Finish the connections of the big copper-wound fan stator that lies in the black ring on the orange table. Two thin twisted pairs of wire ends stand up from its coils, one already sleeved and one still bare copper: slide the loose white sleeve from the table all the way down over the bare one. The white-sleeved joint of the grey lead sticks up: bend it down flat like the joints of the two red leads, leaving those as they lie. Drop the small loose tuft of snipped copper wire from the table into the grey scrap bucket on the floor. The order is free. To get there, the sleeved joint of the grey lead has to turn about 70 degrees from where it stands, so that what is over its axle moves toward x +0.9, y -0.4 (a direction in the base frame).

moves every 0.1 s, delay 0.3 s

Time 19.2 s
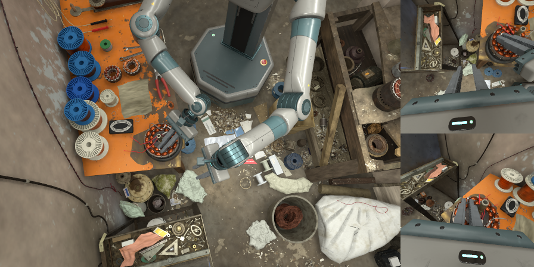C577 R456765297439559448435500576010e448705400 L493753272457589486469500595030e584724331

R517468513
R522458518
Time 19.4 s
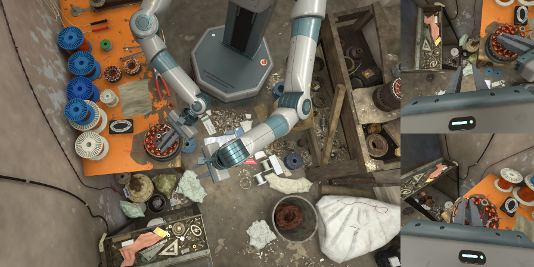C577 R456765297439559448435500576010e448705400 L493752272457589486469500595030e584724331

R520451524500499500500
R514448529501498499500 L499498503500500500497
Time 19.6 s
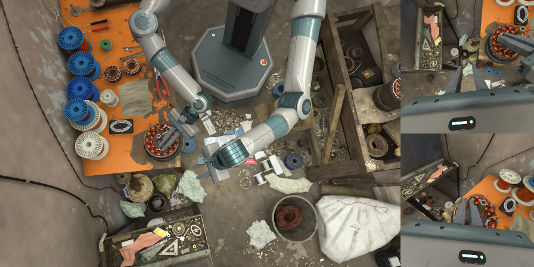C577 R457762298439559448435500576010e448703400 L493753272457589486469500595030e584724331

R500451536503495498500 L495499510500498500500
R486455543504493498500 L490501519500497500493e494511504
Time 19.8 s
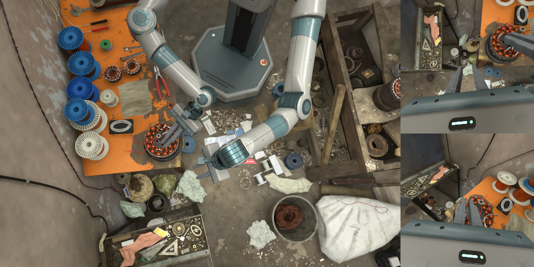C577 R462754301439559447435500576010e447699400 L493753272457589486469500595030e584724331

R476459548505491497500 L483503533500494499500
R472461550505490497500 L478504543500492499493
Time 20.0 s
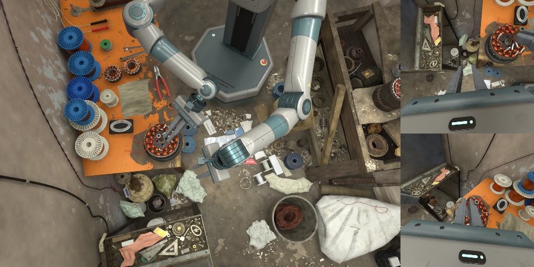C577 R464747305440559447434500575010e445694401 L493753272457589486469500595028e584724331

R471461550505490497500e448476544 L474504550500491499500
R472461549505490497500e450480547 L473505554501490499495
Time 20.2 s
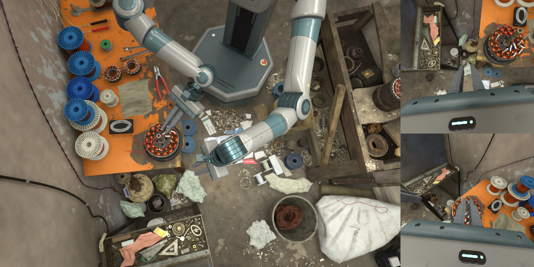C577 R462738313444562445430499571010e438688404 L492753276457589485467500594021e584725332

R472461549505490497500e454481549 L471505556501490499500
R471461549505490497500e456480553 L471506556501490499493
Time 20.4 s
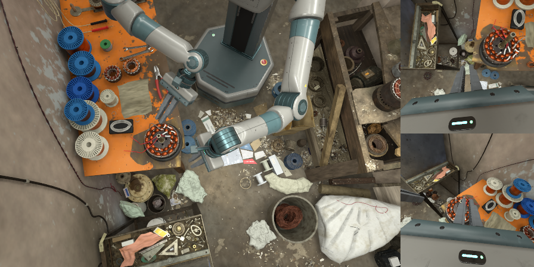C577 R457731322448564443425499567010e429683411 L488754283459589483462500592014e583728333

R471462550505490497500e461478555 L471506554501490499500
R472461550505490497500e463480558 L471507550501490499500e472509510
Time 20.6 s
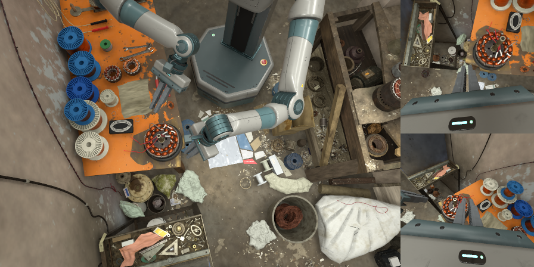C577 R453725330453567442421499562010e420679419 L483755292460590481456500590007e581732334

R472461550506490497500 L472509542501492499500e475501506
R472461550506490497500 L473511534500495499500e477499506
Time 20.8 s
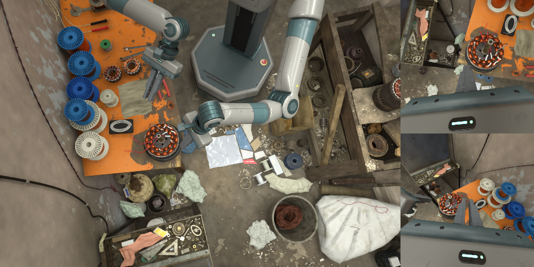C577 R448718338458569441418498557010e412675428 L478756302462590479451500587000e577734336

R472461550505490497500 L474513527500496499500
R473461550505490497500 L473514523500497500500
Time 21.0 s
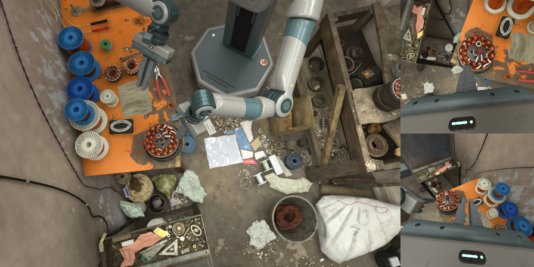C577 R444712347462571441415498552010e406672438 L473757310464590477446500584000e572737338

R473461550505490497500 L476514518501497500500
R473461550505490497500 L480512514
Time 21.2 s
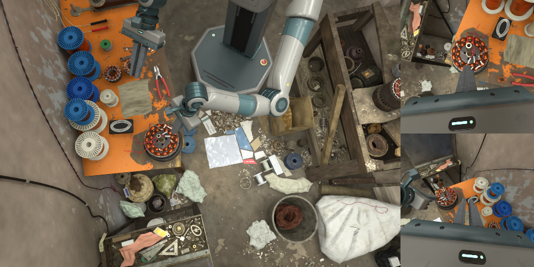C577 R439705355467574441412498547010e400669449 L469759316465590476443500582000e569736339

R474461549505490497500 L487508509500499500500
R474461549505490497500
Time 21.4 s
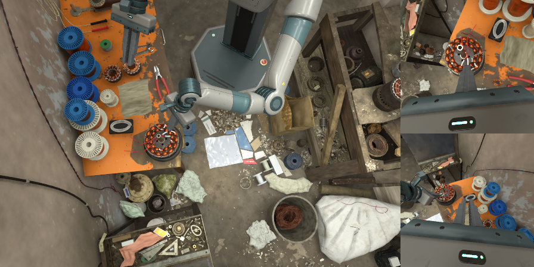C577 R435700361471575441409498542010e396666460 L465761319466591475442501581000e564737341

R475461548505490497500
R476463546505491497500
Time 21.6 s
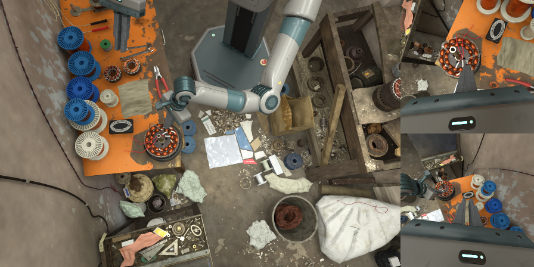C577 R429692372477578441406499535010e393665470 L460764322466591475441500580000e561738343

R480468540504492498500
R485475531504494498500
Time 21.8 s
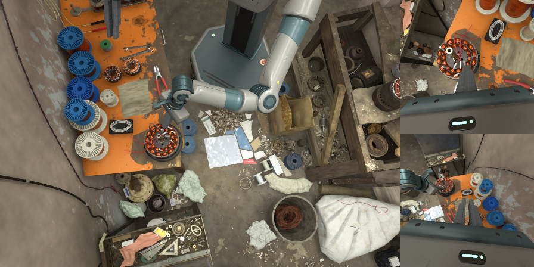C577 R425686380482580442404500530010e391664480 L459765323467591475440500580000e559738343

R491485519
hold
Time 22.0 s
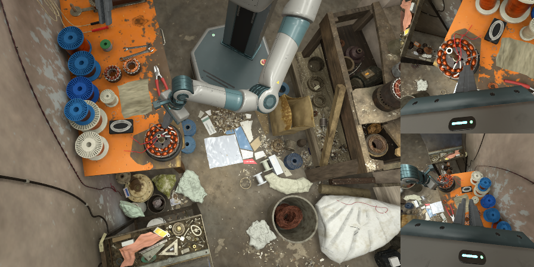C577 R420680388487581444403501524010e390664488 L459765323466591475440500580000e559738343

R500497502
L501499500
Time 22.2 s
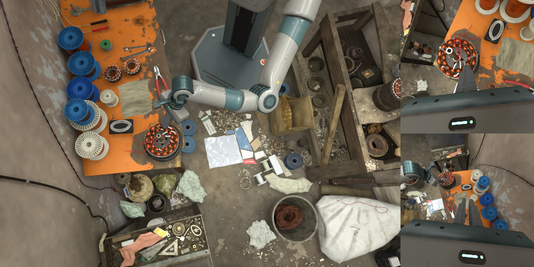C577 R418676393489582444402502521010e390664493 L459765323466591475440500580000e560738343

hold
hold
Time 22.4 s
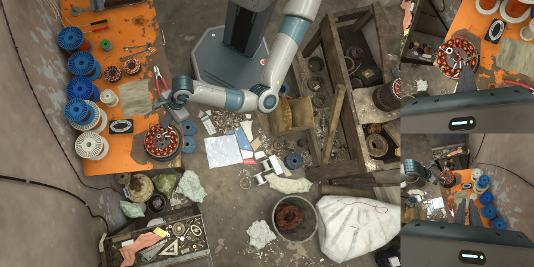C577 R417675395490583445402502520010e390664495 L459765322466591475440500580000e560738343

hold
R502500500
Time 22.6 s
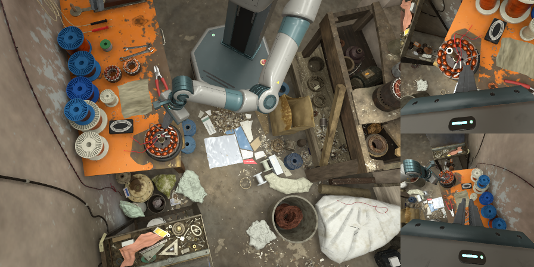C577 R417675394490583446402502520010e390664494 L459765322466591475440500580000e560738343

R503500499 L502499500
hold
R503499500
L501499500
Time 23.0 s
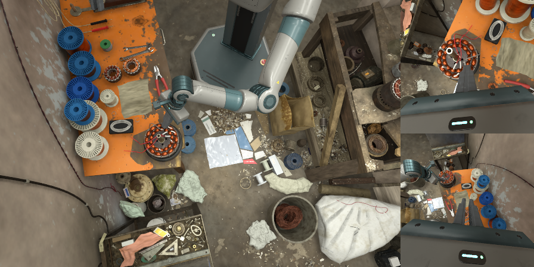C577 R417675394490583446402502520010e390664494 L459765322466591475440500580000e559738343

hold
hold
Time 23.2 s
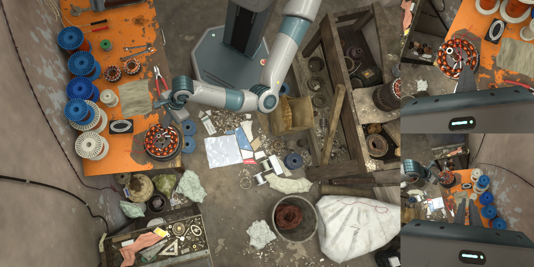C577 R417675394490583446402502520010e390664494 L459765322466591475440500580000e560738343

L500500499
L499500497
L497501496
L495500495
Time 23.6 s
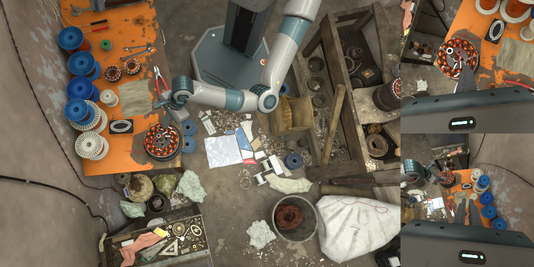C577 R417675394490583446402502520010e390664494 L459765322466591475440500580000e560738343

L494501495
L494500495
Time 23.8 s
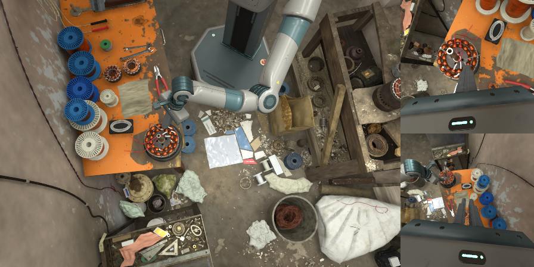C577 R417675394490583446402502520010e390664494 L459765322466591475440500580000e559738343

L494500495500500501500
L494499495
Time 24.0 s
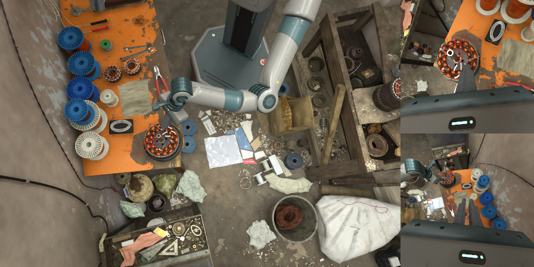C577 R417675394490583446402502520010e390664494 L458765321466591475440500580000e559738343

L494499495
L494499495
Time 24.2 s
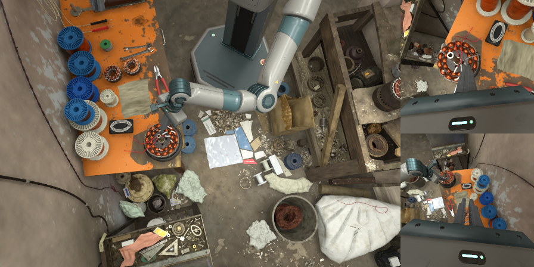C577 R417675394490583446402502520010e390664494 L457766320467591475440500580000e558737344

L495499495
L495498496
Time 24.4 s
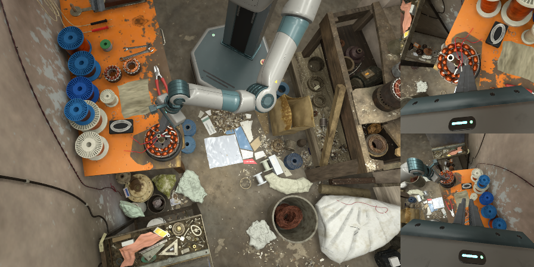C577 R417675394490583446402502520010e390664494 L456766319466591475440500580000e557737344

L495498496
L496499496
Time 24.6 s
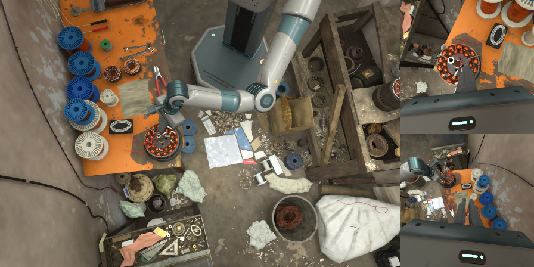C577 R417675394490583446402502520010e390664494 L455766318466591475440500580000e556736344

L496499497
L497500497
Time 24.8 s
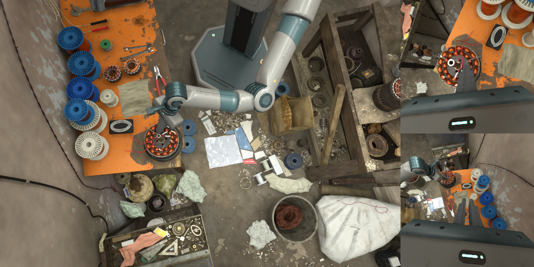C577 R417675394490583446402502520010e390664494 L453766317466591475440500580000e555736344

L497499498
L498499498
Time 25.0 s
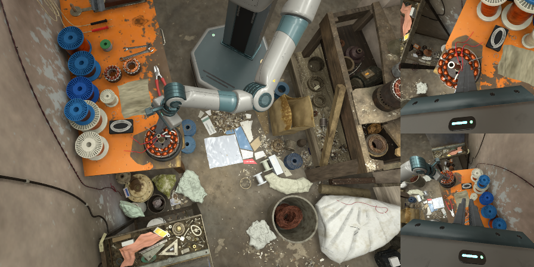C577 R417675394490583446402502520010e390664494 L452766317466591475440500580000e554735344

L499499499
L500500499
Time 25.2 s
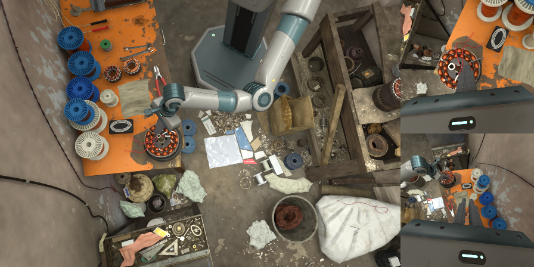C577 R417675394490583446402502520010e390664494 L451766316466591475440500580000e553735344

hold
L501499500
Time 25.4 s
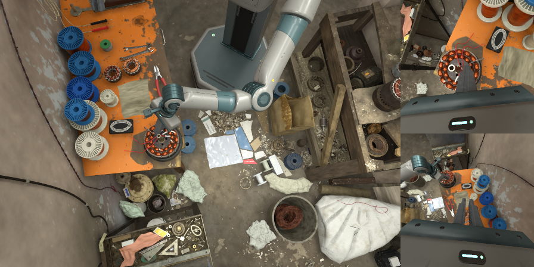C577 R417675394490583446402502520010e390664494 L451766316466591475440500580000e553734344

hold
hold
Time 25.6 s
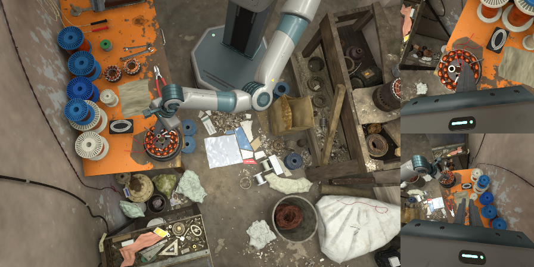C577 R417675394490583446402502520010e390664494 L451766315466591475440500580000e553734344

L503491504
L505484508
L508478517500501500500
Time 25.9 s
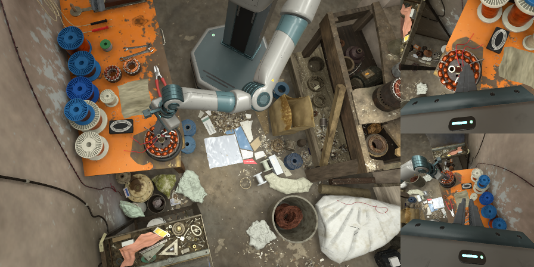C577 R417675394490583446402502520010e390664494 L450766315466591475440500580000e553734344

L510479526500501500528
L511485539501503499500e506497496
